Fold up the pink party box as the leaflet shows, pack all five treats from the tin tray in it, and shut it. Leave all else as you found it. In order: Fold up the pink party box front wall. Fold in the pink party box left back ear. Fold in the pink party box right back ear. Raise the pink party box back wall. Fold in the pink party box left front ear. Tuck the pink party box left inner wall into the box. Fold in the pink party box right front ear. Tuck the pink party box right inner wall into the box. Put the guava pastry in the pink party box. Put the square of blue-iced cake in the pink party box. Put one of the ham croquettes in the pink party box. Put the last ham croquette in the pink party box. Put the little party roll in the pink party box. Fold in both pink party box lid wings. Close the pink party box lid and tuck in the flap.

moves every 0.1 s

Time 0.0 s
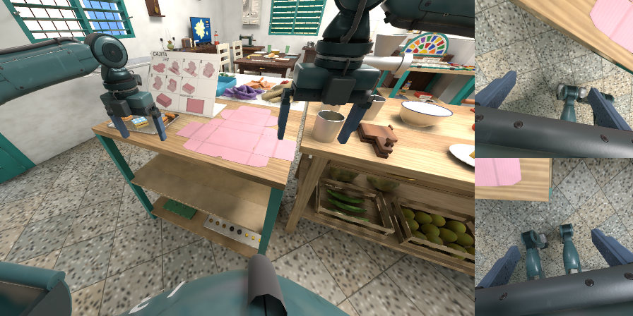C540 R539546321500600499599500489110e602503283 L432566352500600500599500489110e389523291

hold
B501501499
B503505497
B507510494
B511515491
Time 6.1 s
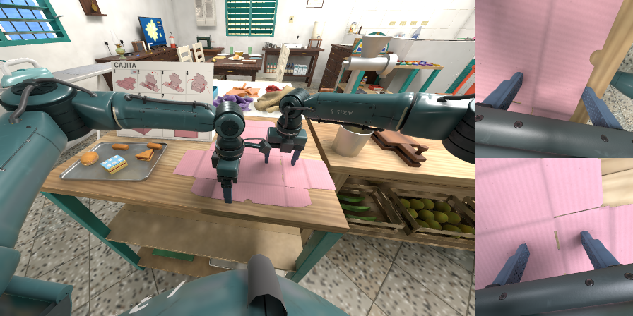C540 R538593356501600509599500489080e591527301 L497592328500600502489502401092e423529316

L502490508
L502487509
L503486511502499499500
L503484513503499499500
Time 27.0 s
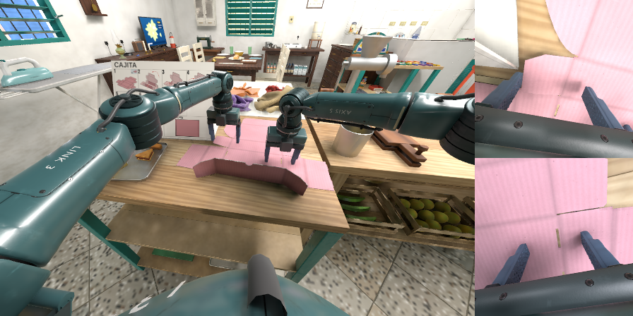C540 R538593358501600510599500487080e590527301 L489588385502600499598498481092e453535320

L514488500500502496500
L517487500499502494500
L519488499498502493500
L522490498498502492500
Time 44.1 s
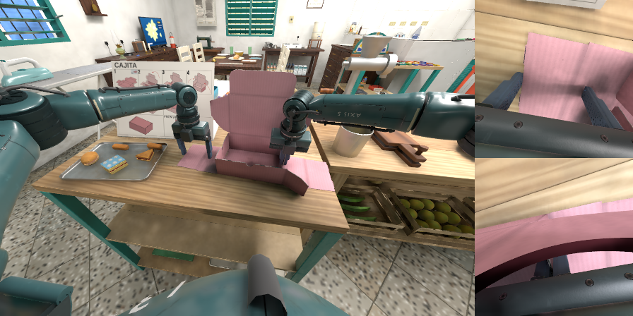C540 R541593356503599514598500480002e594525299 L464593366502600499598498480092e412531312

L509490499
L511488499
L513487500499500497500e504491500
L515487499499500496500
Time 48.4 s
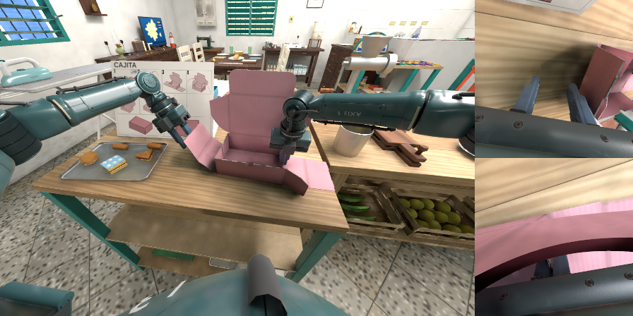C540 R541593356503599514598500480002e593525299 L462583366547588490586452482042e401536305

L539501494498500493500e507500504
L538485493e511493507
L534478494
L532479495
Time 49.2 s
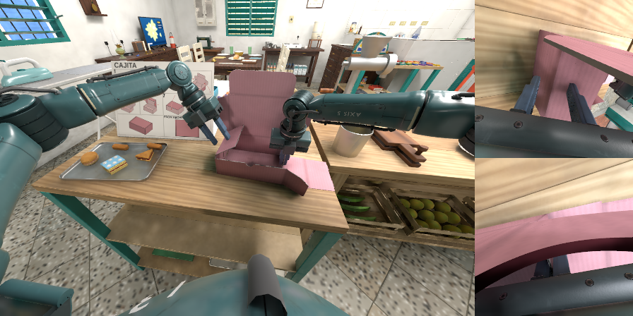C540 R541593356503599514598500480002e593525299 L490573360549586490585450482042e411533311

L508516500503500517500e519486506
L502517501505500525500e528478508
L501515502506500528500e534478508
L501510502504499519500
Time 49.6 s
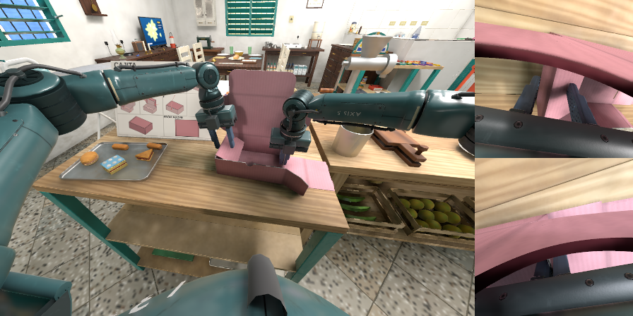C540 R541593356503599514598500480002e593524299 L491579360517599497596483480042e422525315

L500505502501499507500
L499503503500500502500
hold
hold
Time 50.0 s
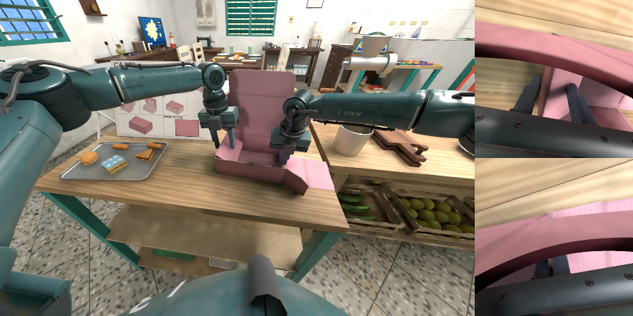C540 R541593356503599514598500480002e593525299 L491579360513599498597486480042e425524315

L501509502501500507492
L502515502505500513482
L500518505515499508500
L496517508525499499500
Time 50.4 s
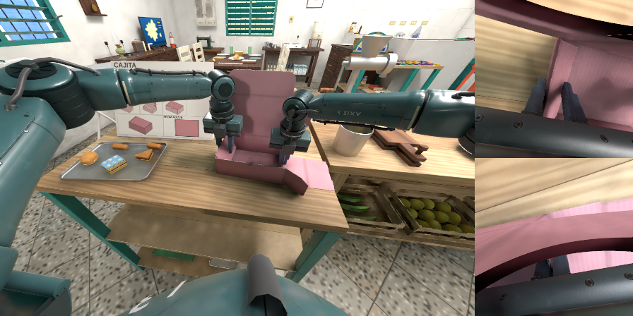C540 R541593356503599514598500480002e593524299 L491584361502599514598500480025e427522316

L498514507524500495500
L501511505518501496500e484497494
L502511505516500497500
L502510505514500497475
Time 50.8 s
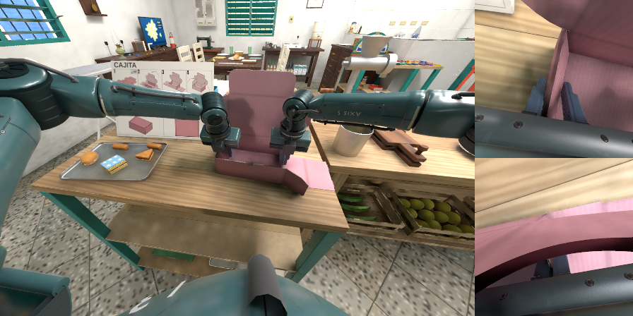C540 R541593356503599514598500480002e593525299 L491588362508592539598500480025e419521313

L500506504508500498500
L499503502
L501502501
L502501501
L501500501
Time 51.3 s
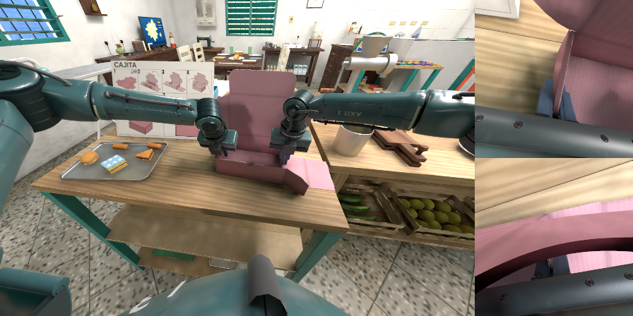C540 R541593356503599514598500481002e593525299 L490588363509588546598500480006e417522312

L501499501500500500500
L501499501
hold
hold
L501505501500500500507
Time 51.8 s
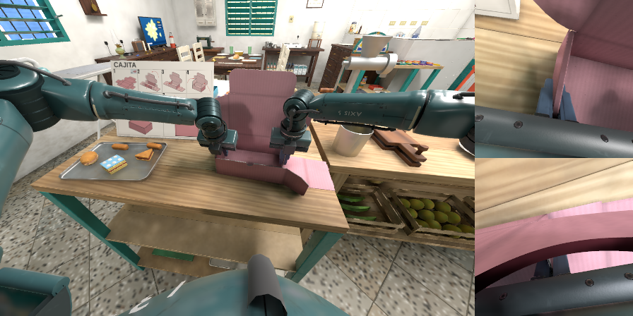C540 R541593356502599514598501481002e593525299 L490588363509588546598500480005e417522312

L501510501
L500514501
L500519501499500500500
R501518502 L500524501
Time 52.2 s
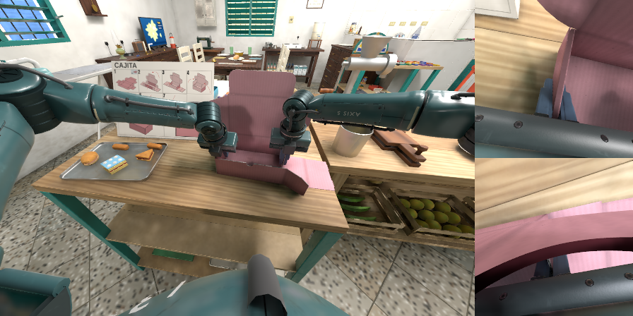C540 R541593356503599514598500481002e593525299 L490590363510587548598500480006e416523312

L500525501497500500507
L500525501e504507503
hold
hold
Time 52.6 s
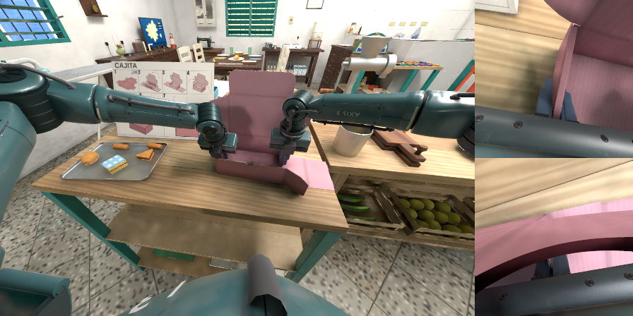C540 R541593357503599514598500481002e593525300 L490591363510588546598500480007e417523313

hold
hold
L500522503
L500523503
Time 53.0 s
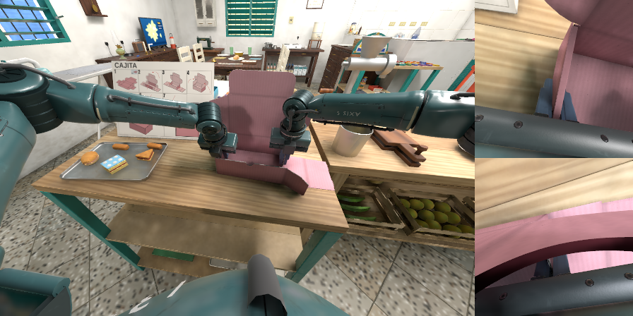C540 R541593357503599514598500481002e593525300 L490591363510589545598500480007e417523313

L500524503
L500525503
hold
hold
R501509502499500500511 L500512503501501500510
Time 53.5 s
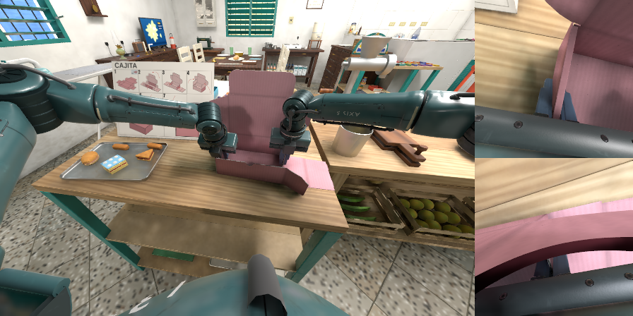C540 R541593357503599514598500481002e593525300 L490591363510589545598500480007e417523313

R500501502499500500516 L500502503501501500506
R500500502 L500499504
R499500501
hold
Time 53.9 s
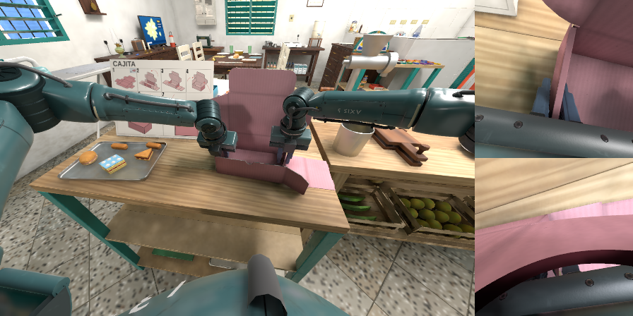C540 R541592356503599513598500481018e593524298 L489590363510589545598500479013e416522311

R501497499 L500501501499500501500
R501480493 L499502499487499503500
R502461486500501500482 L499501496475499505500
R502453480 L499499494469500507500
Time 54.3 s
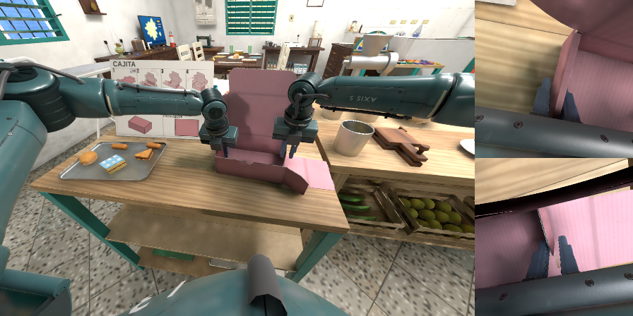C540 R541581352503599514598500480012e595520296 L489590362504597522598500480013e420523313

R503457474 L500499493471501506488
R505470463e519481480 L501500495481501503500
R507483457e522485478
R505494471
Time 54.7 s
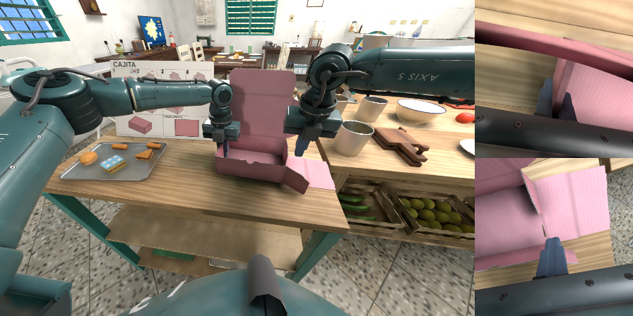C540 R544569336503599514598500480000e603512288 L489590360501600500598499479006e429526316

R501500490
R496502500 L496502501
R491501501500499500500 L491502500500499501500
R484501501 L482502499e487497496
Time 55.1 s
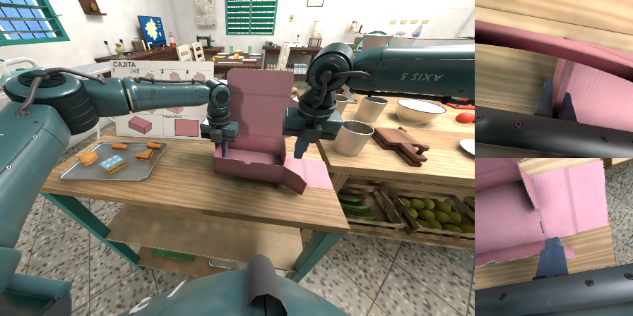C540 R542569335503599514598500480000e603511287 L488590360500600500598500480006e427526316

R477501501500499500500 L475502498499498500500e479497493
R470501501499498500500 L468502497499498500500e474498491
R465501500500497500500 L463502496499498501500
R462501500500498500500 L460502496499497501500
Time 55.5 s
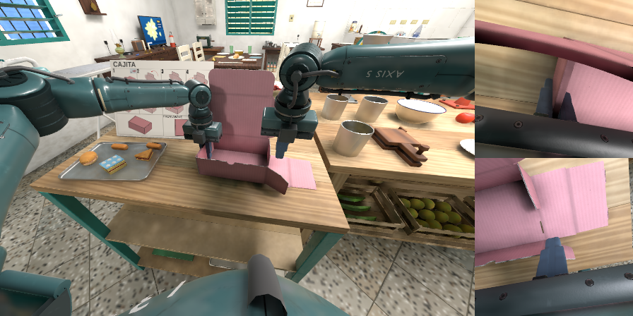C540 R528569335502599514599500483000e594510292 L473590358501600500598500482006e416524312

R461500501500498500500 L458502496499497500500
R462500501500498500500 L458502496499497500500
R465501501500498500500 L461502496499497501500
R469501501500498500500e474497507 L467502496e480499487
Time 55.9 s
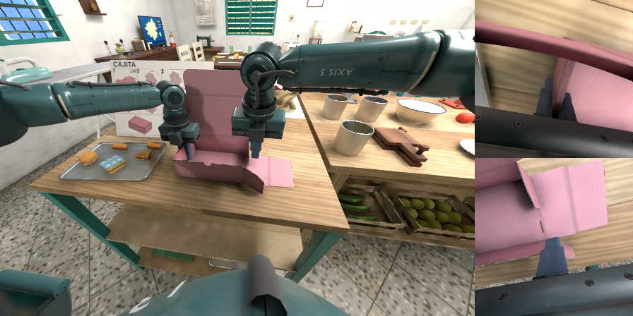C540 R514569336503599513599499486000e580510298 L458590357501600501599499486006e403526305

R474501501500498501500 L472502497499498501500
R482500500 L479502498
R489501500 L487503499
L493509499
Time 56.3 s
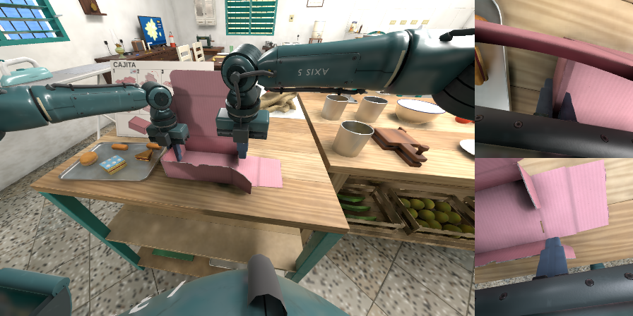C540 R505570335502599513599500487000e573509300 L449590356501600501599499487006e398526301

L496514500
R500500501 L497515500
hold
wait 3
R498500502
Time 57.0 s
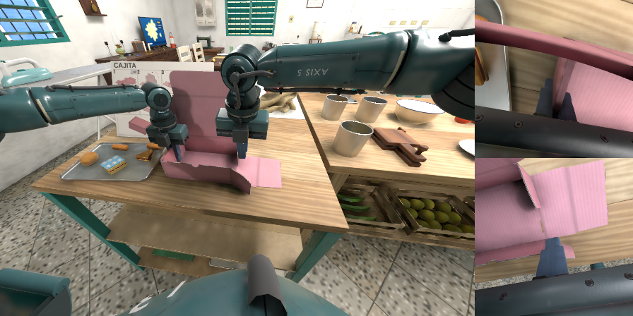C540 R505569336501599514599500488000e573509300 L449590357501600502599499487006e397526301

hold
hold
hold
R491503478500500496500
R483506455499501492500
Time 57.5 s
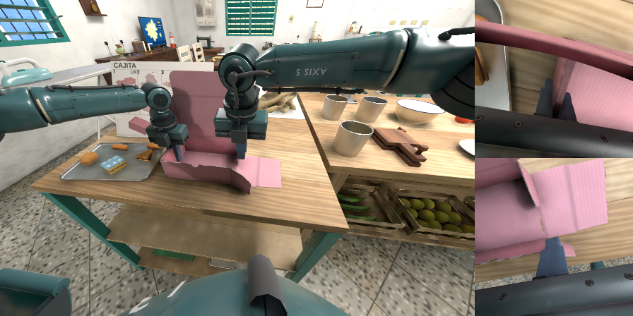C540 R503569332503599514599498487000e571508300 L448590356501600502599500487006e397526301

R482511450499501491500
R487518459499501492500e477493498
R494530478e485503502
R501538497499501499500
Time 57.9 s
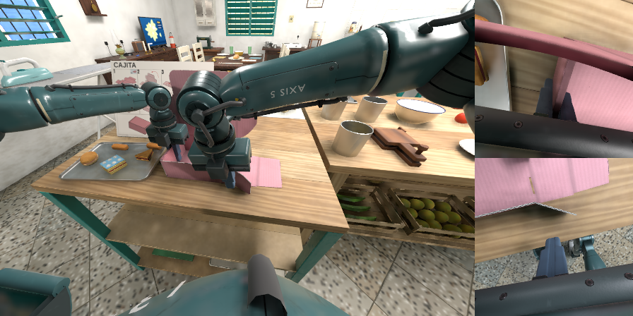C540 R498577315514598514598488486000e562506300 L449590357501600502599499487006e397526301

R508539509
R513535514
R521523520502499504500
R526511526505498508500
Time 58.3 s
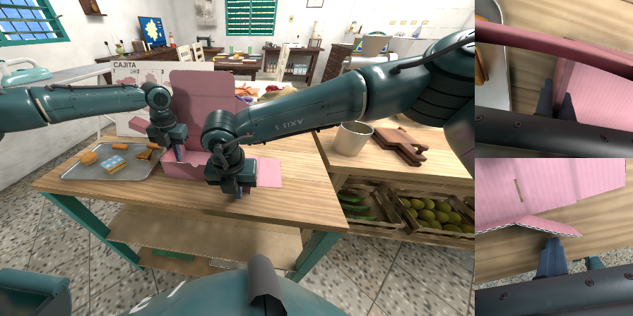C540 R504591319512598514598490486000e567513302 L449590356501600502599499487006e397526301

R522504533504498512500
R513502538501497514500
R501501540497498515500
R489500538493498513500
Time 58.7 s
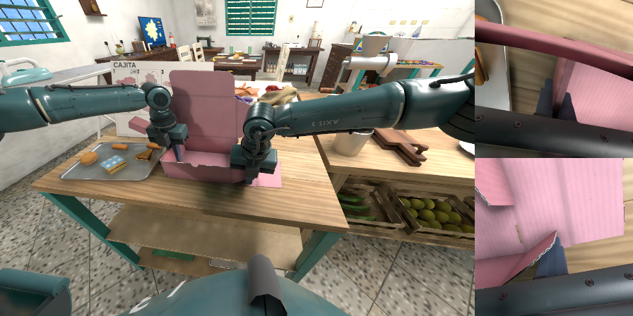C540 R509592334492598516599510489000e582520302 L448590356501600502599500487006e397526301

R477500532488499510500
R468501523486500506500
R463502511487500500500
R461502499490500495500
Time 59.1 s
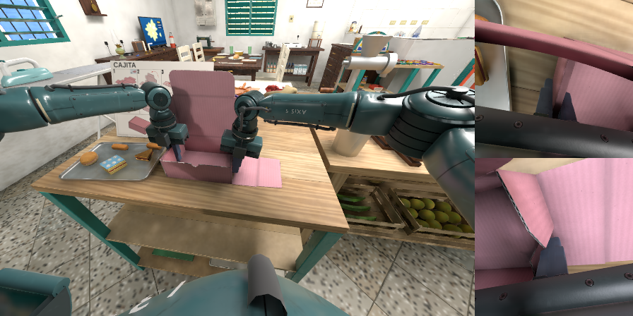C540 R497592344483599497598516487000e569528306 L448590356501600502599500487006e397526301

R464501487494500491500e451496502
R470501480497499488500
R483501487499499492500
R494501496
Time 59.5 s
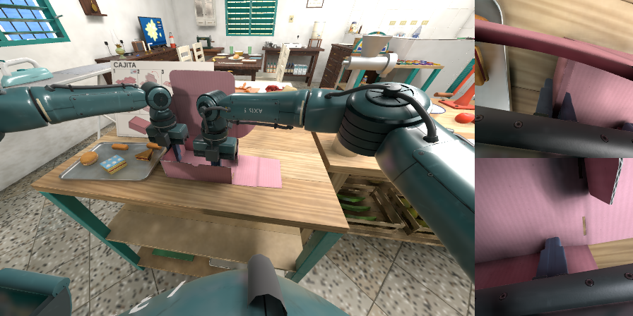C540 R485591337497600491599502488000e552527306 L449590357501600502599499487006e398526301

hold
hold
hold
R512500513501501506500
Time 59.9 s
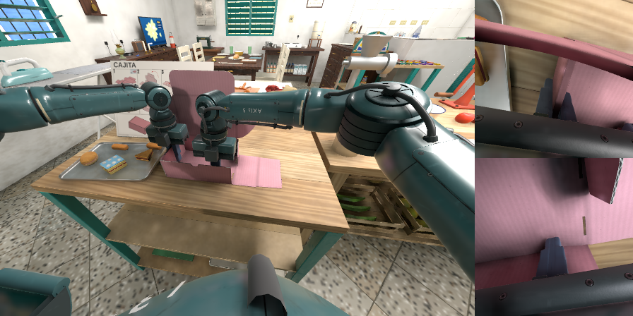C540 R485591337496600491599503488000e551527306 L449590356501600502599499487006e397526301

R525498523502501511540
R536497520504501511540
R538496509507500507540
R542495502508500502540
